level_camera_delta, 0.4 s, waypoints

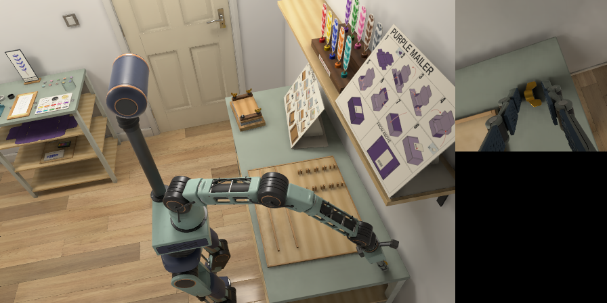R 440 1373 611, 43 90 4, 9 0 -100, 37. Base. Camera 1399, -9 73 67, 99 12 0

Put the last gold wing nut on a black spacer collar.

R500500500500500500472 B500500500
